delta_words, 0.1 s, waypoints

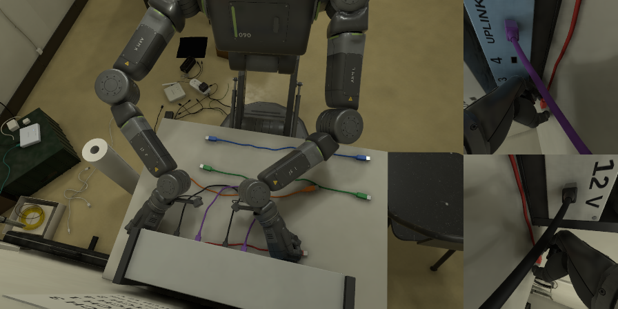R -363 859 182, -71 70 12, -17 0 -99, 15, tips 15 26 125, 15 68 125, 6 43 74, -10 40 66, -22 39 60. L 105 859 109, 71 69 -11, 15 0 99, 15, tips 15 -26 125, 15 -68 126, 7 -44 74, -10 -40 66, -21 -39 60. Camera 1653, -8 90 43, 100 9 0

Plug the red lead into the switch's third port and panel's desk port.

R near 1 ccw 1 close 8t500506500i500492500m500500500r500500499l500500500 L left 1 near 4 cw 1 close 7t500495500i501506500m500500500r500500500l500500500
